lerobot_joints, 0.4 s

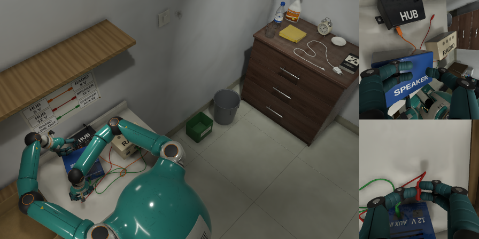R joints 113 24 -85 97 81 -77 36, 424 100 51, 12 6 -99, 45 89 11, 4, tips 0 -13 129, 12 8 131, -12 9 130. L joints 114 40 -74 62 -53 78 -78, 574 -33 205, -21 -55 -81, -46 -67 58, 22, tips 0 20 129, 12 -19 131, -12 -19 130. Torso joints 402. Base. Camera -362 333 1553, 35 -49 -80, -81 -58 0
{"right_j1.pos": 113.3, "right_j2.pos": 24.4, "right_j3.pos": -85.3, "right_j4.pos": 97.4, "right_j5.pos": 81.2, "right_j6.pos": -76.6, "right_j7.pos": 36.0, "right_grip.pos": 3, "right_thumb_x.pos": 0.0, "right_thumb_y.pos": -12.6, "right_thumb_z.pos": 128.6, "right_index_x.pos": 11.5, "right_index_y.pos": 7.8, "right_index_z.pos": 130.7, "right_middle_x.pos": -11.5, "right_middle_y.pos": 8.6, "right_middle_z.pos": 130.3, "left_j1.pos": 114.0, "left_j2.pos": 40.4, "left_j3.pos": -74.0, "left_j4.pos": 62.0, "left_j5.pos": -53.1, "left_j6.pos": 78.1, "left_j7.pos": -77.8, "left_grip.pos": 18, "left_thumb_x.pos": 0.0, "left_thumb_y.pos": 20.3, "left_thumb_z.pos": 129.5, "left_index_x.pos": 11.5, "left_index_y.pos": -19.3, "left_index_z.pos": 131.0, "left_middle_x.pos": -11.5, "left_middle_y.pos": -19.2, "left_middle_z.pos": 130.4, "t1.pos": 401.6, "forward.pos": 0.0, "left.pos": 0.0, "turn_left.pos": 0.0}

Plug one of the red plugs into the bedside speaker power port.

{"right_j1.pos": 113.0, "right_j2.pos": 19.8, "right_j3.pos": -86.8, "right_j4.pos": 81.5, "right_j5.pos": 88.9, "right_j6.pos": -83.4, "right_j7.pos": 23.4, "right_grip.pos": 0, "right_thumb_x.pos": 0.0, "right_thumb_y.pos": 1.2, "right_thumb_z.pos": 120.0, "right_index_x.pos": 11.5, "right_index_y.pos": -3.4, "right_index_z.pos": 122.9, "right_middle_x.pos": -11.5, "right_middle_y.pos": -4.2, "right_middle_z.pos": 123.0, "left_j1.pos": 114.0, "left_j2.pos": 40.4, "left_j3.pos": -74.0, "left_j4.pos": 61.9, "left_j5.pos": -53.0, "left_j6.pos": 78.1, "left_j7.pos": -77.9, "left_grip.pos": 18, "left_thumb_x.pos": 0.0, "left_thumb_y.pos": 20.6, "left_thumb_z.pos": 129.5, "left_index_x.pos": 11.5, "left_index_y.pos": -19.0, "left_index_z.pos": 130.6, "left_middle_x.pos": -11.5, "left_middle_y.pos": -19.0, "left_middle_z.pos": 130.3, "t1.pos": 401.6, "forward.pos": 0.0, "left.pos": 0.0, "turn_left.pos": 0.0}
